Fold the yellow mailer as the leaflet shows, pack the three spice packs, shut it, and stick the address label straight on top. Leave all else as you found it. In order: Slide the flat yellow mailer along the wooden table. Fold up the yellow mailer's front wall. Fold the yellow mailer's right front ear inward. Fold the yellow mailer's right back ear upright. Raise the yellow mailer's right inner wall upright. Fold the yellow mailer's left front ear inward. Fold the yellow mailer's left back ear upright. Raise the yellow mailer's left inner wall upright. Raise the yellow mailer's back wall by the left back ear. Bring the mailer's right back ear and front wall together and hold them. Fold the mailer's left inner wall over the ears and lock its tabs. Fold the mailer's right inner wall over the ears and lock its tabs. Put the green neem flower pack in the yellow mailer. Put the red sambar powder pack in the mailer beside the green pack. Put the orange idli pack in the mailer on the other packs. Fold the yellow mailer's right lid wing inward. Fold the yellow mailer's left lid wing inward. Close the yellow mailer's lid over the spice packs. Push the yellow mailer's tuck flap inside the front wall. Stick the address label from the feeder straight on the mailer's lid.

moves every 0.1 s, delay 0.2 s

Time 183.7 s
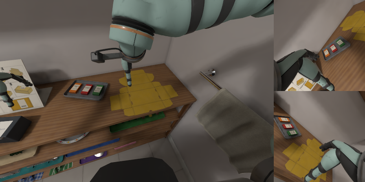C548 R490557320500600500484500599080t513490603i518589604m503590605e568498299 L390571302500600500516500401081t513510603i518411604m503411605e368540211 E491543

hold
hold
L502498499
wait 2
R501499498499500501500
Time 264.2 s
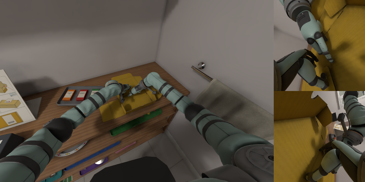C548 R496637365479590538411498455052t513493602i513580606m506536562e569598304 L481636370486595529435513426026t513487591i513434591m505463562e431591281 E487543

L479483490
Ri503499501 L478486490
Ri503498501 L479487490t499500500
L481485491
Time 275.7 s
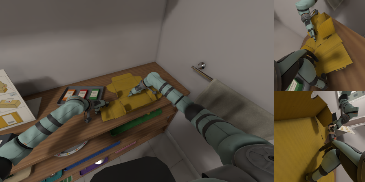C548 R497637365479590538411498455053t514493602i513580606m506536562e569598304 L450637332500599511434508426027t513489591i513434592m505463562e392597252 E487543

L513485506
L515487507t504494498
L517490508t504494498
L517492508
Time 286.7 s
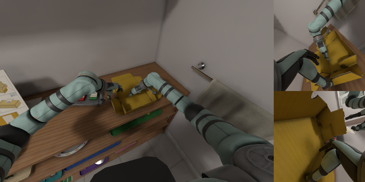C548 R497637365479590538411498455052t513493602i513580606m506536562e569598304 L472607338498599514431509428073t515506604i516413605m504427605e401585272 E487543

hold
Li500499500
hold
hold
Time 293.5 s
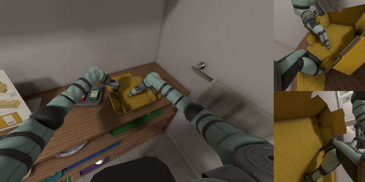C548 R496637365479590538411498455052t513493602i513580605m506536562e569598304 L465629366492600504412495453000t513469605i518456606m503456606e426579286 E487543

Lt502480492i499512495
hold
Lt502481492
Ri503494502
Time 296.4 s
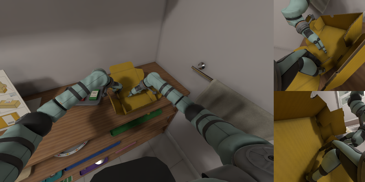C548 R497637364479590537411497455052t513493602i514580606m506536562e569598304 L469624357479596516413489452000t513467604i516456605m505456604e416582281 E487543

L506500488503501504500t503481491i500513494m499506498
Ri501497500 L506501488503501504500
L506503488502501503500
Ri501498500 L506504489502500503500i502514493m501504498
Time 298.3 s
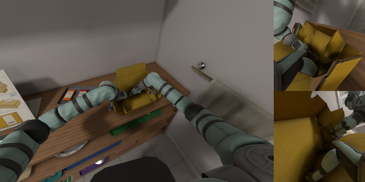C548 R497637365479590537411498455052t513493602i513580606m506536562e569598304 L476628345467590529414483453000t512468604i520457605m503457604e413588277 E487543

hold
Ri502497501
Ri502496501 Lt505479490i496510495
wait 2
Lt505479491i499512494
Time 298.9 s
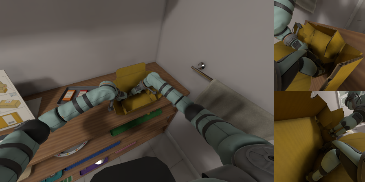C548 R496637365479590538411498455053t513493602i513580606m506536562e569598304 L476628345467590529414483453000t512468604i518457605m503457604e413588277 E487543

hold
Ri502495501
hold
hold
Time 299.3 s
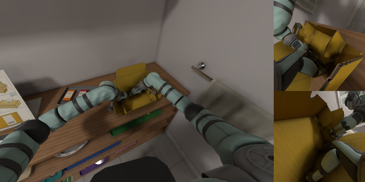C548 R496637365479590538411498455053t513493602i513580606m506536562e569598304 L476628345467590529414483453000t513467604i520457605m503457604e413588277 E487543

hold
hold
hold
hold
Ri502494501
hold
hold
Lt506479490m500503500
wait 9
Ri503494501
hold
Li496513494m501504498
hold
hold
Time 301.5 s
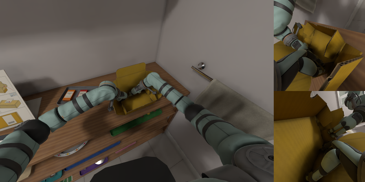C548 R496637365479590538411498455053t513493602i513580606m506536562e569598304 L476628345467590529414483453000t513467604i520457605m503456606e413588277 E487543

Lt505478490i493513493
Ri502494501
hold
hold
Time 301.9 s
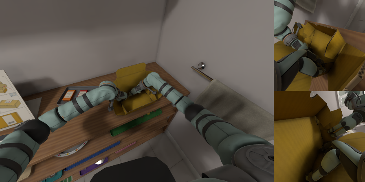C548 R496637365479590537411498455053t513493602i514580606m506536562e569598304 L476628345467590529414483452000t514468604i521458605m504457605e413588277 E487543

hold
hold
hold
Ri501494501
hold
hold
Lt507478490
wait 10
R506488494499503500500
R512472487498508501500
R515469486496515504500t499498502i500506500
R517478487494521506500t497497501i499513498e526507485
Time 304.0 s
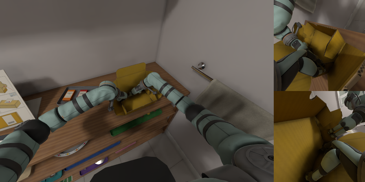C548 R498635363480591537410498456050t516493602i514576606m506536562e572598303 L476628344467590529414483453000t514468604i520458605m504457605e414588277 E487543

R517486490494524506500t497497500i499512497e522510483
R516490492494525506500t498499500i499507498e520508483
R516491493494525506500e517508483
R516492493494525506500
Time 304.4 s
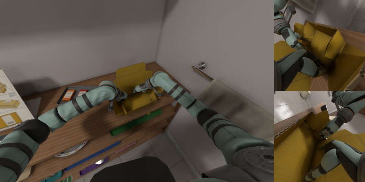C548 R505625358484592536402489485058t514490603i514586605m506536562e583600297 L476627344467590528414483453000t515468604i520458605m504457605e413587277 E487543

R516493493494524506500
R516492493494524506500
R515493493494525506500
R515493493495525505500e501512483
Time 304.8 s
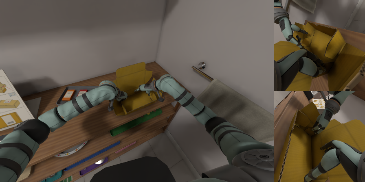C548 R512622355489594532405481524060t513490603i513588604m506536562e591603289 L476627344467590528414483453000t515468604i520458605m504457605e413587277 E487543

R516492493495524505500e498513484
R516492493494524506500
R515493494494525506500
R516493494494525505500
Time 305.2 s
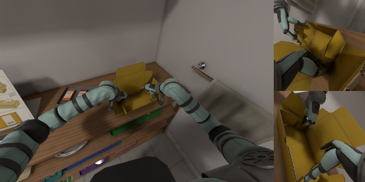C548 R520619353492596528423476559060t513490603i513589604m506536562e593608282 L476627344467590528414483453000t515468604i520458605m504457605e413587277 E487543

R516492493494524505500
R514493493495523505500
R508496496497514503500
hold
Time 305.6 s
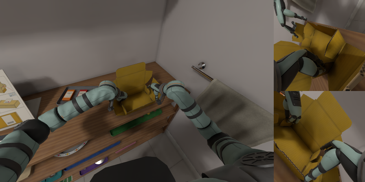C548 R527616350492597521453477585060t513490603i513589604m506536562e590612277 L476627344467590528414483453000t515468604i520458605m504457605e413587277 E487543

R500499499499501499500
hold
hold
hold
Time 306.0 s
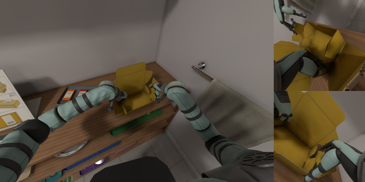C548 R530616349492598519465479591060t513490603i513589604m506536562e589614276 L476627344467590528414483453000t515468604i520458605m504457605e413587277 E487543

hold
hold
R499499499
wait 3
Rt500497499i500504498m499501504
Rt500490495i502511494m498511520
Rt499484491i504517490m498540534
Rt498484488i504518488m498566524
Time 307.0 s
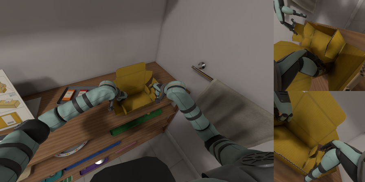C548 R529616349492598519465479591062t513488603i513590604m505537565e588614276 L476627344467590528414483453000t515468604i520458605m504457605e413587277 E487543

Rt498488490i503515489m500563507
Ri502509491
Rt501497497i501503496m501515494
hold
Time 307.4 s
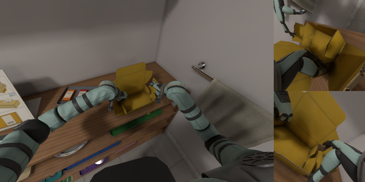C548 R529616349492598519465479591080t511471591i517608592m503602595e588614276 L476627344467590528414483453000t515468604i520458605m504457605e413587277 E487543

R499501499
R499513499
R499525501500499500500
R495525508
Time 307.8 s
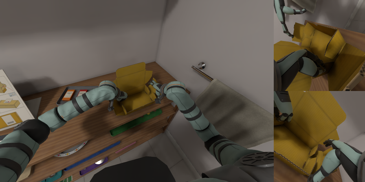C548 R529617349493598519465479591080t513469589i518610590m504610591e588614276 L476627344467590528414483453000t515468604i520458605m504457605e413587277 E487543

R492520514499500499500 Lt506477489m500503499
R493513510498500499500
R497507503497500499500
R500506499497500499500
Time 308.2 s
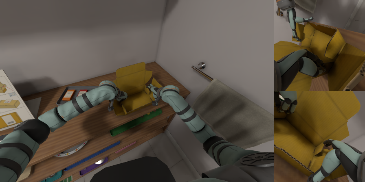C548 R527628353493598517464481591080t512469589i518610590m504610591e587615274 L476627344466590528414483453000t515468604i520458605m504457605e413587277 E487543

R500508499497500499500t501500500
R500510499497500499500
R500510500497500498500m499494505
R500509501498500493500m499491507
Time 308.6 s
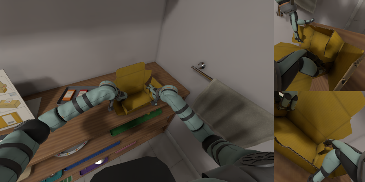C548 R527630354494599515464484592080t513469589i518610590m504617586e586615276 L476627345467590528414483453000t515468604i520457605m504457605e413588277 E487543

R501509501500500489500m499489509
R502509501502500487500m500486510
R502509502502500487500m500484511
R502509502501501487500m500482512
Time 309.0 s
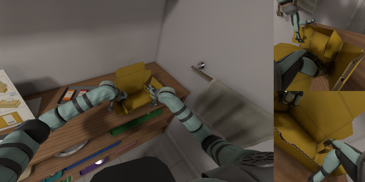C548 R527631355503598520462482591080t513469589i518610590m503619584e585616276 L476627345467590529414483453000t515468604i520457605m504457605e413588278 E487543

R502509502500501487500m500481512
Rm500479513
R502509502497501496500t501500500m501477513
Rm502476513
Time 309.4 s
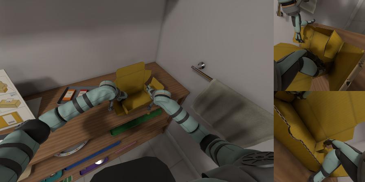C548 R528631355518594528459481589080t512469589i518610590m502618586e584616277 L476627345467590529414483453000t515467604i520457605m504457605e414588278 E487543

Rt502500500m502475513
Rm502474513
Rm502473512 Lt505477489m500504498
Rt502500500m502472512
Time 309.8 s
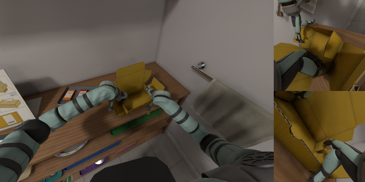C548 R528631356519594529459480589080t512469589i518610590m502617587e584616277 L476627345467590529414483453000t515467604i520457605m504457605e414588278 E487543

R503510500m503471512
R503505499t502500500m503470512
R504499499t502500500m503469512
R503492499t502500500m501485505
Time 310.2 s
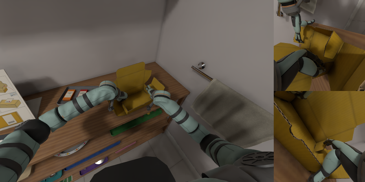C548 R528631355519594529459480589080t512469589i518610590m502616588e584616277 L476627345467590528414483453000t515467604i520457605m503457605e414588278 E487543

R501487498497500500500m499511497
R500487499493500503500t499500500m499521493
R499489500489500506500m499519492
R499490501487499508500
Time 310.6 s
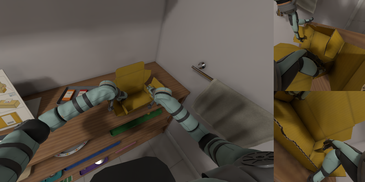C548 R529628354519595524459486590080t515469589i518610590m504596598e583616277 L476627344467590528414483453000t515467604i520457605m503457605e413587277 E487543

R499490501487499508500
R499490501487499508500
R500491501488499508500
R500494500492499505500
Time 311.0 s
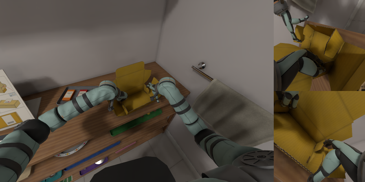C548 R529624354508600505459499591080t513469589i518610590m503610591e579614282 L476627344467590528414483453000t515467604i520457605m503457605e413587277 E487543

hold
hold
hold
R500502500
R501505500
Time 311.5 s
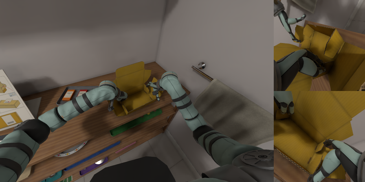C548 R528623354502600495458505591080t513469589i518610590m503610591e578612285 L476627344467590528414483453000t515467604i520457605m503457605e413587277 E487543

R501507500
R500508500
R500508499
R500507499
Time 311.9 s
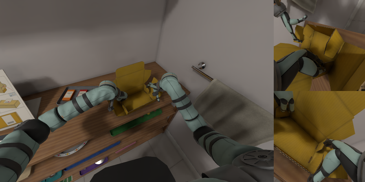C548 R529625354502600495458505591080t513469589i518610590m503610591e579613284 L476627344467590528414483453000t515467604i520457605m503457605e413587277 E487543

R499508499
R499508499
R500504499
hold
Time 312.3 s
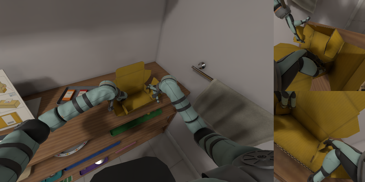C548 R529629354502600495458505591080t513469589i518610590m503610591e579614282 L476627344467590528414483453000t515467604i520457605m503457605e413587277 E487543

hold
R499499500503500495500
R500500500506500490500
R500501499507500489500
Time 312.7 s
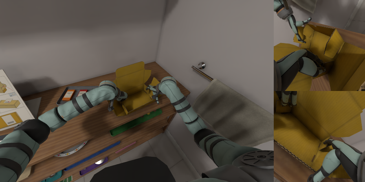C548 R529630354502600495458505591080t513469589i518610590m503611591e579614282 L476627344467590528414483453000t515467604i520457605m503457605e413587277 E487543

R500501499506500489500
R500501500506500489500
R500501500506500490500
R500501500504500494500i498500500
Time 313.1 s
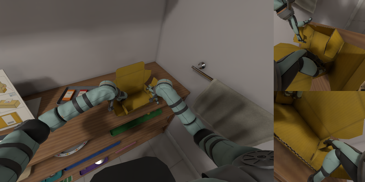C548 R530631355518598504459503591080t513469589i519610590m503611590e578615282 L476627344467590528414483453000t515467604i520457605m503457605e413587277 E487543

Ri497500500m502500500 Lt504477489i496514493m501505498
hold
Rt501500501i496500500m503500501
Lm500504498
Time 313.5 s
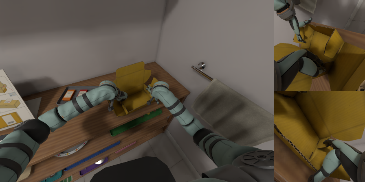C548 R530631355527596510459502591080t512469589i520610590m502611591e578615282 L476627344467590528414483453000t515467604i520457605m504457605e413588277 E487543

Rt500503503 Li498513494
Rt498506505
Rt498509507
Rt500506505 Li496515492
Rt501509506
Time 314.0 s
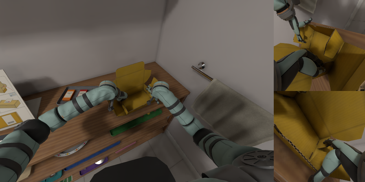C548 R530631355527596510459502591080t510470591i520610590m502611591e578615282 L476627344467590528414483453000t514467604i520457605m504457605e413588277 E487543

R500501500t501509506
Rt501509506 Li497513493
Rt501510506
Rt500510505i496501499
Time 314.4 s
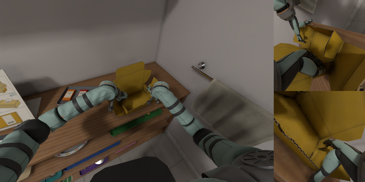C548 R530631355527596510459502591080t509477596i520610590m502611591e578615282 L476627344467590528414483453000t514467604i519457605m504457605e413588277 E487543

Rt497511504m504500500 Li496515493
hold
hold
Li500512494
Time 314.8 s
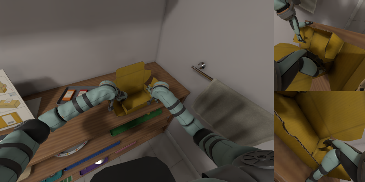C548 R530631355526596511459501591080t508487602i519610590m502611591e578615282 L476627344467590528414483453000t515467604i520457605m504457605e413588277 E487543

Li501511495
R500500499499501499500 Li499513494
R499498499498502498500 Li495515492
R498497499497503498500t500502500i497500500 Li497515493
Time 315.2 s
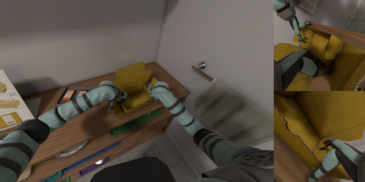C548 R530631355526596511459501591080t506492603i520611589m502612591e578615282 L476627344467590528414483453000t515467604i521457605m504457605e413588277 E487543

R498496499496503497500 Li500513494
R498496499495503497500
R497496499495504497500t500502501i496499501
R498497499496504497500t502502501m503500500
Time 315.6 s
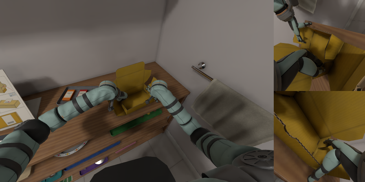C548 R530631354530595506462506592080t506493603i520611589m502612591e574615283 L476627344467590528414483453000t514467604i518456605m504457605e413588277 E487543

R498498499i496498501
Ri497498501m502500500
R500499499499500500500t501502501
hold
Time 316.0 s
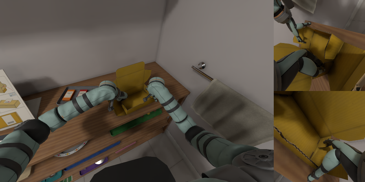C548 R529629354532595499467512594080t507494604i520612589m502612591e570615285 L476627344467590528414483453000t514467604i518456605m504457605e413588277 E487543

hold
Rm503500500
Rt500502500
R499499500t499502500i497498501
R499500501
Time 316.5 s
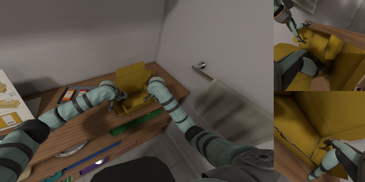C548 R529629354532595499466512593080t507496604i520611589m502612591e569615285 L476627344467590528414483453000t514467604i518456605m504457605e413588277 E487543

hold
R500499500t501501501m503501500
Rt503501501
hold
Lt503478490i499514494
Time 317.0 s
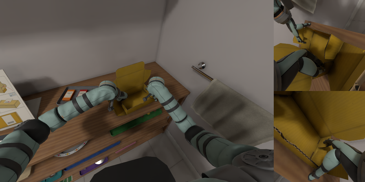C548 R529629354532595499467512593080t506497604i520611589m502612591e569615285 L476627344467590528414483453000t514467604i518456605m504457605e413588277 E487543

hold
Rt500498499 Li500513494
Rt500499499 Li503511496
hold
